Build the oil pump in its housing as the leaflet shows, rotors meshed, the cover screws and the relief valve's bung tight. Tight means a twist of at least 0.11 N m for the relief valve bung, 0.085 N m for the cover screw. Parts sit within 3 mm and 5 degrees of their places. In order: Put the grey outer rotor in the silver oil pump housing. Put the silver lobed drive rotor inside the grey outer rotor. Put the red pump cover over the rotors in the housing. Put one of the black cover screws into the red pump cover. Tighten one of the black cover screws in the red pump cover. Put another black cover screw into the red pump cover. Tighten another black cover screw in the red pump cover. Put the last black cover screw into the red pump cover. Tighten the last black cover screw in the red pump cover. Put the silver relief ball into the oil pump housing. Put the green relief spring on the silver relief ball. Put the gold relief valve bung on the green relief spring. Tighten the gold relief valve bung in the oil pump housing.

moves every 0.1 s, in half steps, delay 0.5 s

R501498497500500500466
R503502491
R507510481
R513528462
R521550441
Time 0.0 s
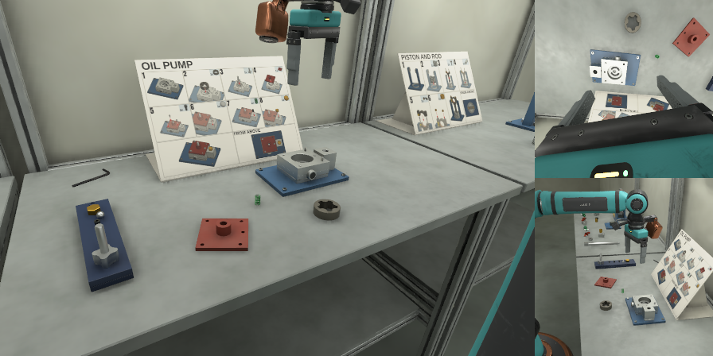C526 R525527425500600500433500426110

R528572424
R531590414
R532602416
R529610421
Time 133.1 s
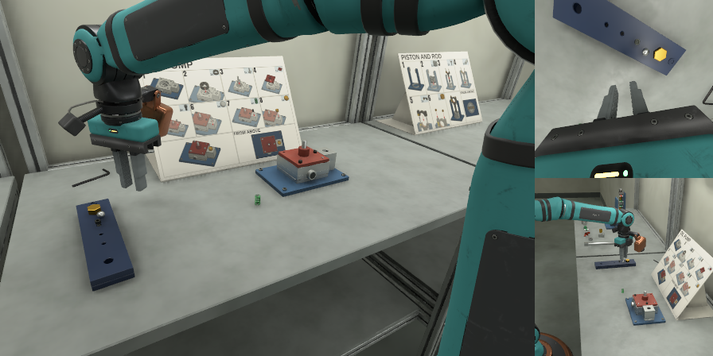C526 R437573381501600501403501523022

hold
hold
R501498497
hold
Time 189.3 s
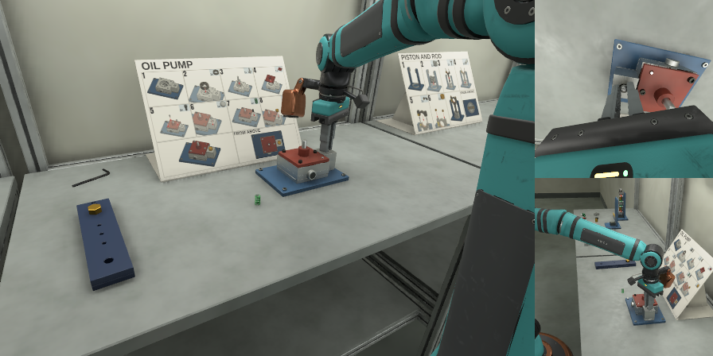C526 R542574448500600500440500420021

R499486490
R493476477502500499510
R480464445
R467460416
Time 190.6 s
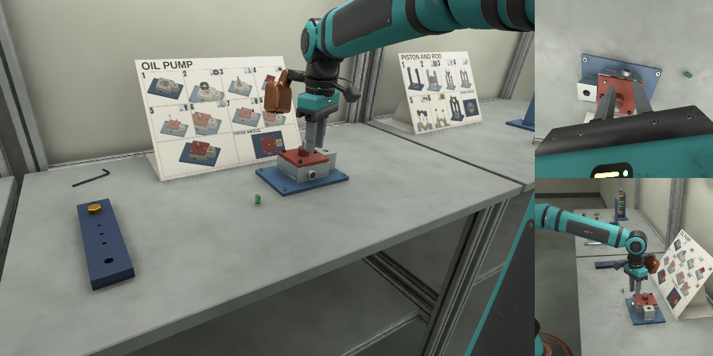C526 R527566425500600501440501420030

R456530455
R480518477
hold
hold
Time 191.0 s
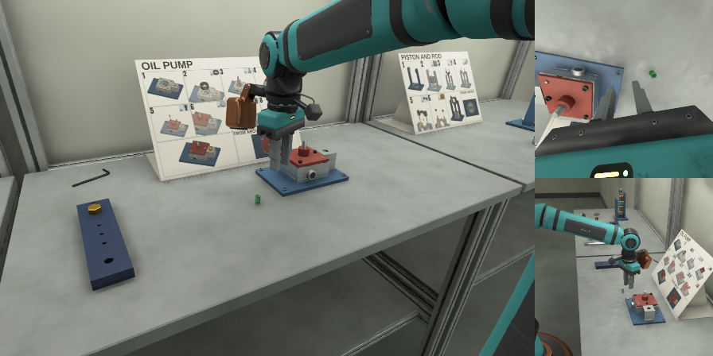C526 R507574411501600500440501420030

R499498498
hold
R499500498
R501508497500502500500
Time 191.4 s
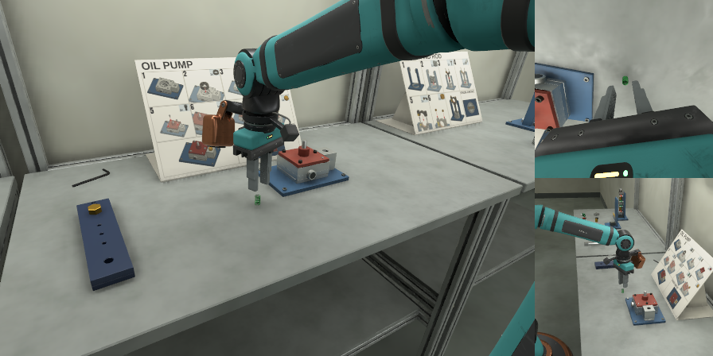C526 R500579404501600500440501420030

R502518499
R502526499
R500530500
R499526498
R499518498
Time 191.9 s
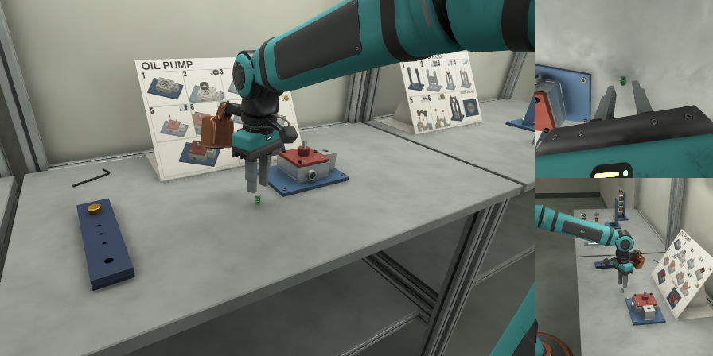C526 R499580404500600500440500420030

R501508497
hold
R502500499
R500498500500500500478
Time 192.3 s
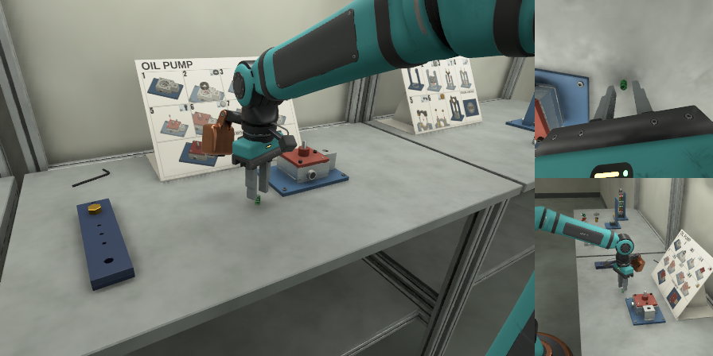C526 R499585404500600500439500420030

hold
R499498498
R501498497
hold
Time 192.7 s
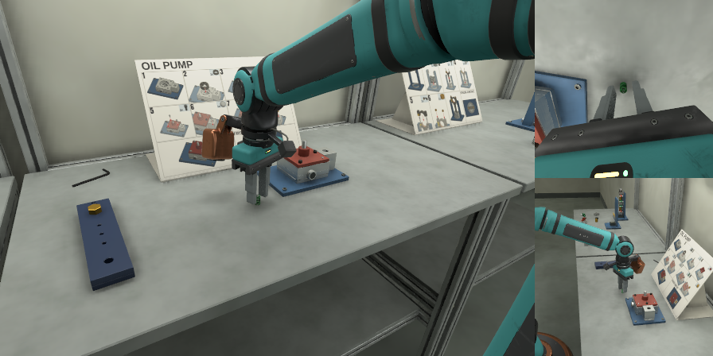C526 R499586404500600500439500420030

hold
hold
R508486504
R515472514
R537450536
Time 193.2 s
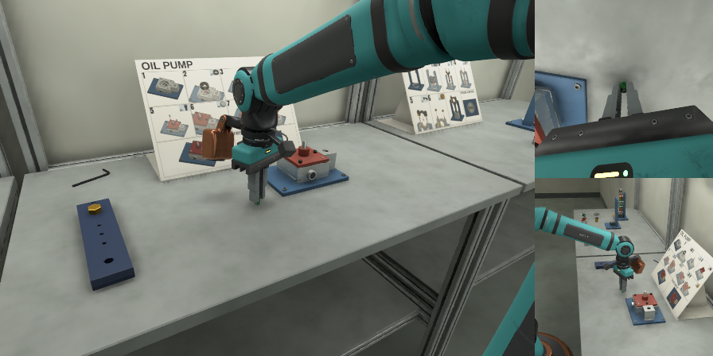C526 R499586404500600500439500420011

R558432557
R577420576
R588416583
R595418587
R600426588
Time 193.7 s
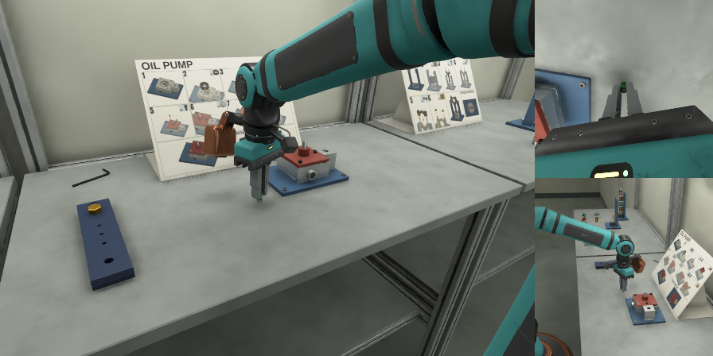C526 R502583406500600500440500420011

R605444592
R605466599
R599498600
R586522596
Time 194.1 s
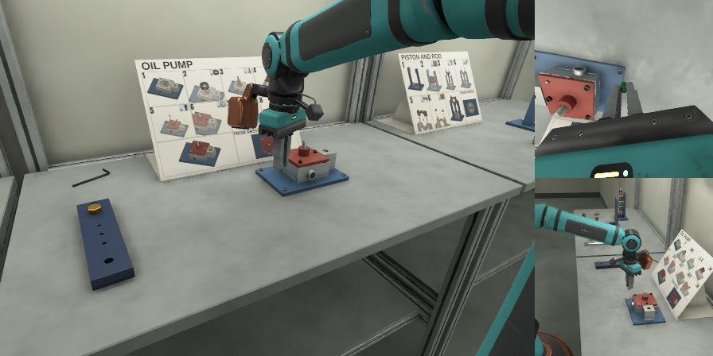C526 R516569420499600500439499420011

R562534575
R537530549
R516518522
hold
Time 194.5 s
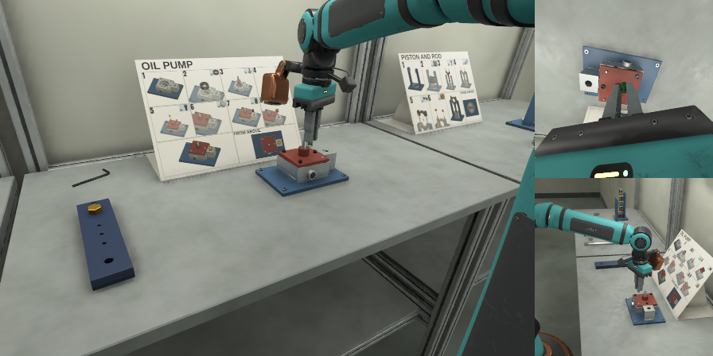C526 R534562437499600500439499421011

hold
hold
hold
R502502499
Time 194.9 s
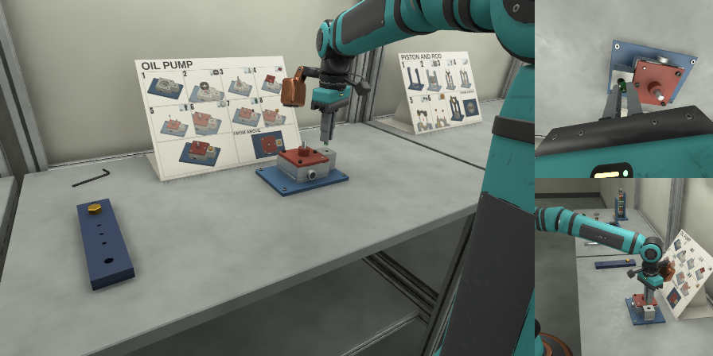C526 R542567448500600500439500420011

R502506499
R502510499
R501510497
R501510497
R501508497
R499506498
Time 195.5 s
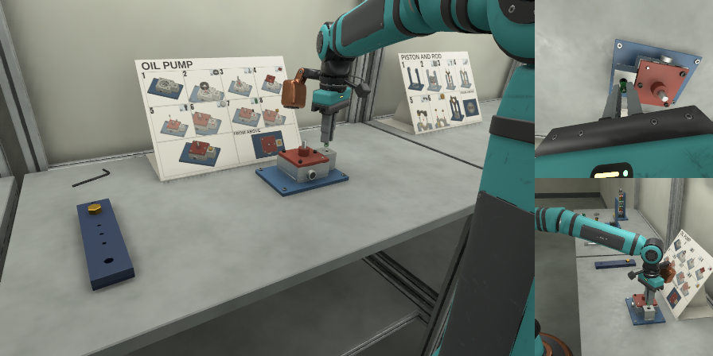C526 R542568448500600500439500420011

R499504498
R499504498
R501506497
R501508497
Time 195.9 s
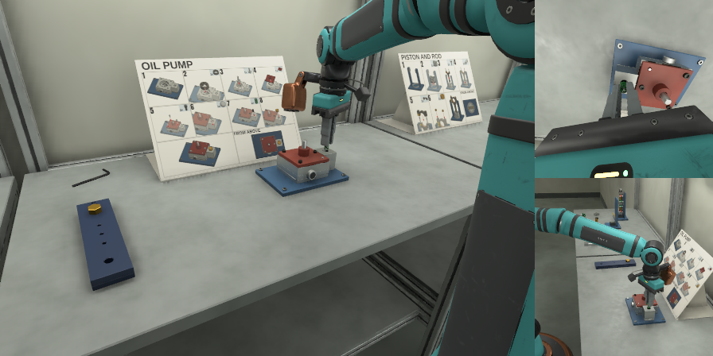C526 R543570448500600500439500420011

R499508498
R499508498
R499508496500500500510
R501504496500500500508
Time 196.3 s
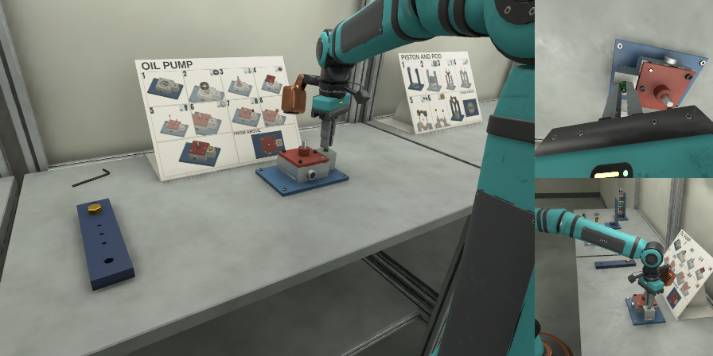C526 R543572448500600500439500420011

hold
hold
hold
hold
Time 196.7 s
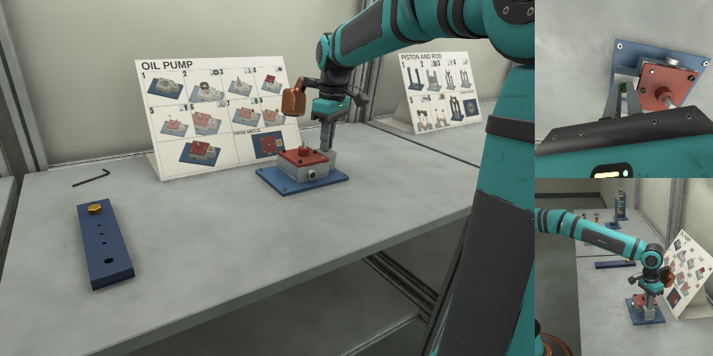C526 R543574448500600500439500420011

R498484494
R496470487501500502521
R481452462
R465442438
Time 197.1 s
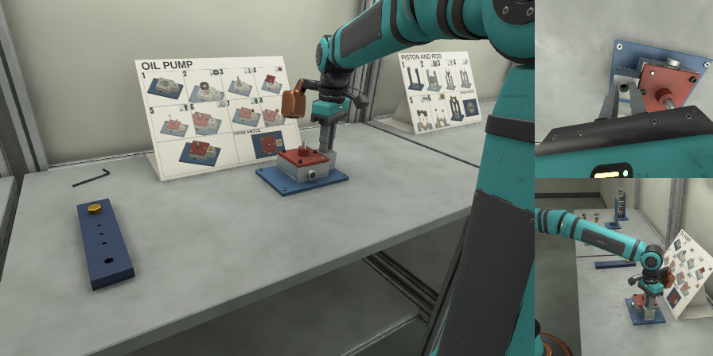C526 R543574448500600500439500420019

R437440415502498499500
R414446408500496500500
R393458408500494500500
R382470414498492501500
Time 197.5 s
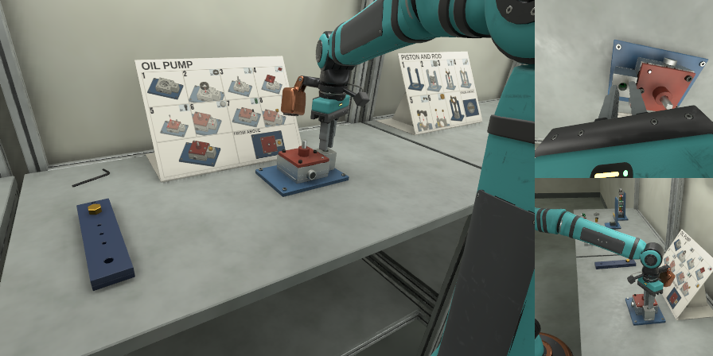C526 R542571446499600500439500421019

R374482421500488500500
R369490425500484500500
R366498430498478501500
R363504433499474503500
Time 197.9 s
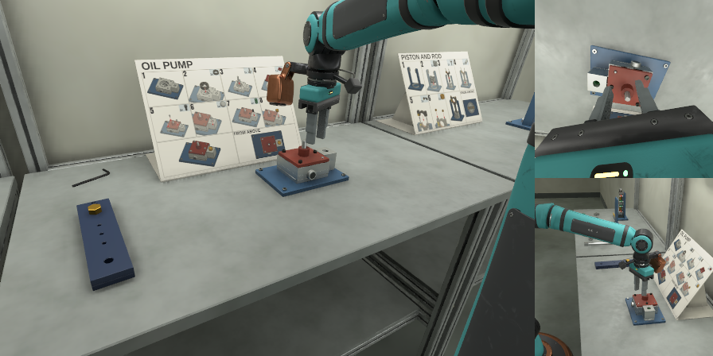C526 R528561432500600501441500419040

R362508435499470503500
R362512437499464503500
R361516440499460503500
R362520442499454503500
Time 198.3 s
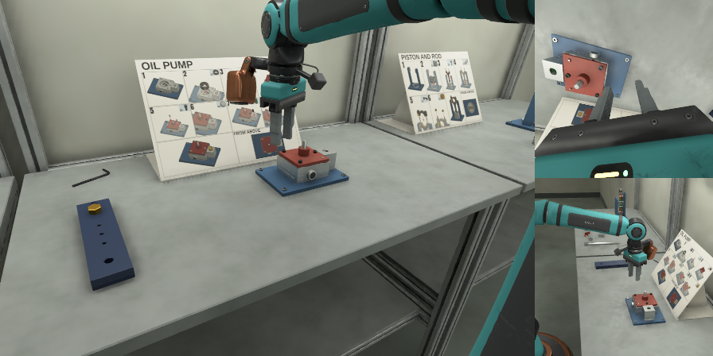C526 R506559419501600501448501414040

R360522442499450503500
R362524442499448503500
R360528444498456501500
R363530445501466502500
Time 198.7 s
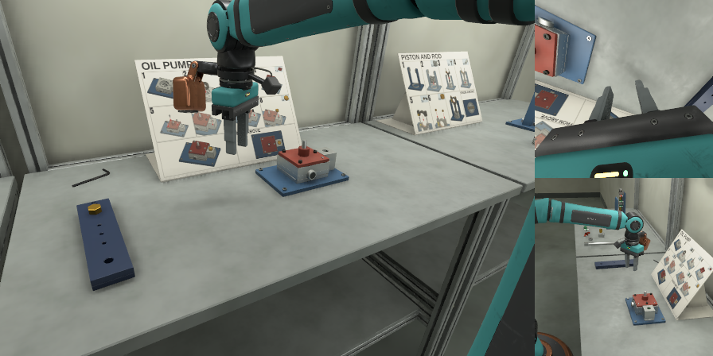C526 R482561408501600500467501406040

R363534445501478502500
R365536445499488503500
R370536447
R380536452
